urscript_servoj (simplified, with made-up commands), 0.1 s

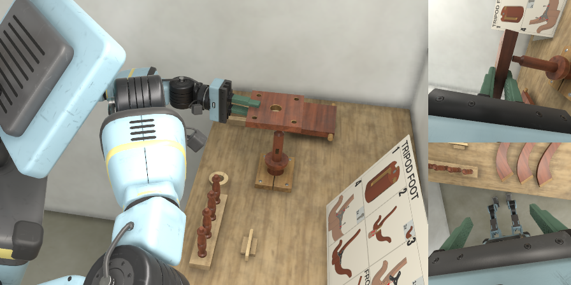R joints 146 21 -83 107 -58 98 -90, 364 -39 359, 0 0 -100, 0 -100 0, 110. L joints 58 64 -36 90 -17 15 -5, 654 389 204, 87 -50 0, 0 0 -100, 18. Torso joints 413. Base. Camera 371 -685 1018, 12 76 -64, 99 -16 0
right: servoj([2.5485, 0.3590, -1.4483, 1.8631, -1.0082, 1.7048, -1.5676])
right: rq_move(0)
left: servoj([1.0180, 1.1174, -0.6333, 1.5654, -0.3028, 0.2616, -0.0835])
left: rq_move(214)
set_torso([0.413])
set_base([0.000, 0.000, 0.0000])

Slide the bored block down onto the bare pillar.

right: servoj([2.5495, 0.3603, -1.4470, 1.8643, -1.0069, 1.7050, -1.5668])
left: servoj([1.0066, 1.0816, -0.6180, 1.5396, -0.3072, 0.2851, -0.1085])
left: rq_move(255)
set_base([0.000, 0.000, -0.0001])
